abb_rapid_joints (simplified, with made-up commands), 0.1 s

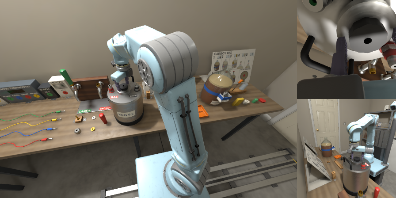R joints -38 20 -18 89 -18 85 125, 505 203 266, -1 0 -100, -75 66 0, 59. Torso joints 396. Camera 18 170 633, 67 -13 -73, -19 -98 0
MoveAbsJ [-37.8,20.2,-18.2,89.5,-18.2,85.4,125.1], v10, fine, tool0;
g_MoveTo 59.2;
Set_torso [395.6];

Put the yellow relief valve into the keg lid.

MoveAbsJ [-37.0,18.2,-18.3,89.0,-20.0,88.4,121.9], v150, fine, tool0;
